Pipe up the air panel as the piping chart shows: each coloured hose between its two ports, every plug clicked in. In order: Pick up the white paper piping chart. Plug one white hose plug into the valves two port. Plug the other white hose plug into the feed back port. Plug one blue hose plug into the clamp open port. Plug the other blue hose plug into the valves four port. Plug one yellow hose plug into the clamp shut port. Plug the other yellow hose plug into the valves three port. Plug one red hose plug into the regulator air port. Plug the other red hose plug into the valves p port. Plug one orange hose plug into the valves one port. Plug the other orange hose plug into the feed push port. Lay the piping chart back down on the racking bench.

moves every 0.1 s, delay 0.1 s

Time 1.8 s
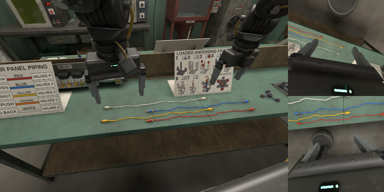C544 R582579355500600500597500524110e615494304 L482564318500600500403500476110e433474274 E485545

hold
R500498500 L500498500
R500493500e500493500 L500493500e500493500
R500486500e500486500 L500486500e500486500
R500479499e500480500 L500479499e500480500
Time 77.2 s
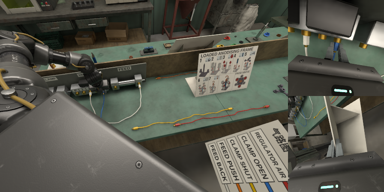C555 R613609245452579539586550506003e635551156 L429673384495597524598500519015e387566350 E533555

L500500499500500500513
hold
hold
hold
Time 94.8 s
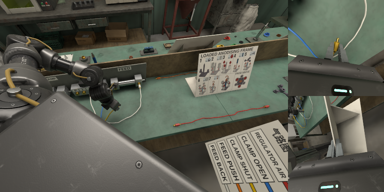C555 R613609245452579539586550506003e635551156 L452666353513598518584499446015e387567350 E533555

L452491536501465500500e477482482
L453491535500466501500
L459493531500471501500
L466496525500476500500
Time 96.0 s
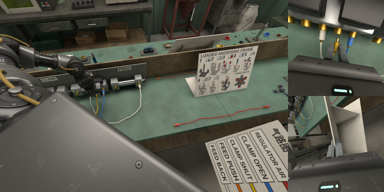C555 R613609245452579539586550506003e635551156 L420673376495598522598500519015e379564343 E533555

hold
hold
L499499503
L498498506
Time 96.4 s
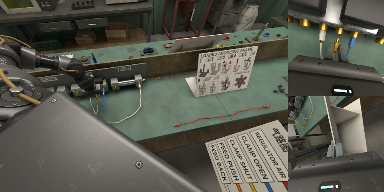C555 R613609245452579539586550506003e635551156 L420674376496597522598500519015e379564343 E533555

L498498507500499499500
L498499507
L498500507501500500500
L499500508
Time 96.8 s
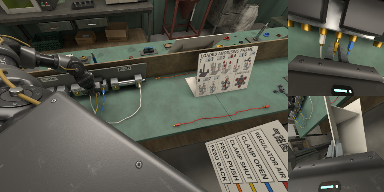C555 R613609245452579539587550506003e636551156 L419673379496598522598500519015e379564344 E533555

L498500509502500500500
L498500512
L498500513502500501500
R499499501 L497500515503500501500
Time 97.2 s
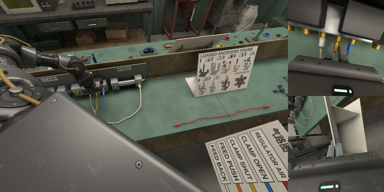C555 R613609245452578539586550506003e635551156 L419673381496598522598500518015e380564345 E533555

L497500515505499501500
L498499511
L499499504503499500500
L500499499501500500500
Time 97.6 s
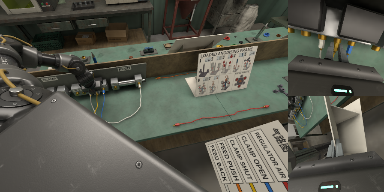C555 R613609245452578539586550506003e635551156 L418673382495597523598500519015e380564345 E533555

L501499498
L501499498
L500499497
L500499497500500499500
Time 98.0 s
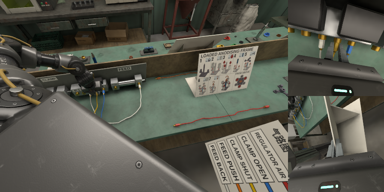C555 R613609245452579539587550506003e636551155 L419673381495597524598500519015e380564344 E533555

hold
hold
L500499499500500500500
hold
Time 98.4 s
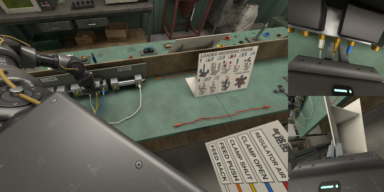C555 R613609245452579539587550506003e636551155 L419673381496597524598499519015e380564343 E533555

hold
R500499500
L500500499500500500513
hold
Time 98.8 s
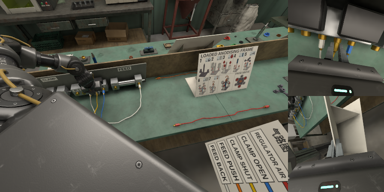C555 R613609245452579539587550506003e636551155 L419673381496597524598499519015e379564343 E533555

hold
hold
hold
hold
L500496499
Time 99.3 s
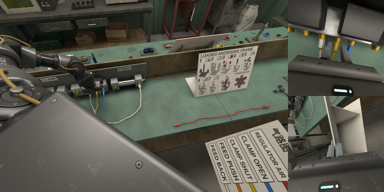C555 R613609245452579539587550506003e635551156 L419674381496597524598499519028e379564344 E533555

L501485494
L505475489500499500500
L512469485500497500500
L522470483499493500503
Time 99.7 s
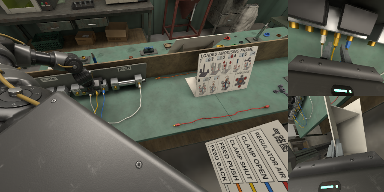C555 R613609245452579539587550506003e636551156 L421665377496597524598499521028e377561342 E533555

L533479483499489501500
L544489483499485501500
L555496483500482500500e551517541
L560500482500480500500e568510548
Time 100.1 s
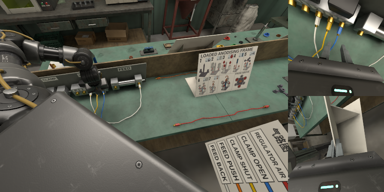C555 R613609245452579539587550506003e636551156 L438659370491597522592499540031e389565352 E533555

L562501481499479500500e583502548
L561500481499479501500e591490544
L561500481499478501500e597481536
L561500481500478501500e599476526
